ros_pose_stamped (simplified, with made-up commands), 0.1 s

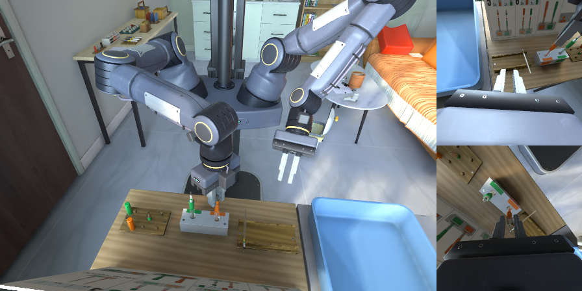R 556 35 902, 0 0 -100, -77 64 0, 18. L 470 212 907, 74 -21 -64, -27 -96 0, 15. Base. Camera 968 84 1401, -78 -8 -62, -11 99 0
right_pose: {position: {x: 0.5559, y: 0.0348, z: 0.9021}, orientation: {x: 0.423, y: -0.906, z: -0.001, w: 0.002}}
right_gripper: {position: 0.0181}
left_pose: {position: {x: 0.4697, y: 0.2117, z: 0.9068}, orientation: {x: 0.898, y: -0.124, z: 0.419, w: 0.057}}
left_gripper: {position: 0.0155}
base: {forward: 0.0000, left: 0.0000, turn_left: 0.000}

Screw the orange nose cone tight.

right_pose: {position: {x: 0.5558, y: 0.0351, z: 0.9020}, orientation: {x: 0.422, y: -0.907, z: -0.001, w: 0.001}}
right_gripper: {position: 0.0081}
left_pose: {position: {x: 0.4698, y: 0.2119, z: 0.9067}, orientation: {x: 0.898, y: -0.124, z: 0.419, w: 0.057}}
